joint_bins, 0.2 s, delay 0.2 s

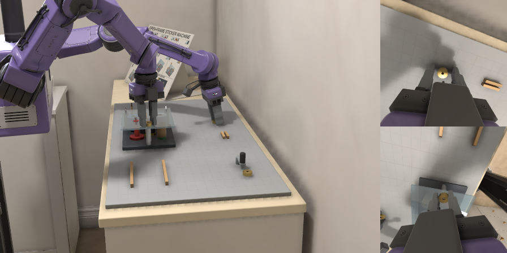R joints 150 20 34 119 -26 -61 142, 416 -125 99, 0 0 -100, -96 -28 0, 24. L joints 104 -5 41 42 -28 -72 57, 684 54 28, 21 1 -98, 4 -100 0, 44. Torso joints 673. Base. Camera 231 -1585 574, 20 93 -32, 98 -22 -2

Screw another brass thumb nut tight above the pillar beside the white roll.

128 128 128 128 128 128 128 92 127 128 128 127 128 127 128 119 128 128 128 128
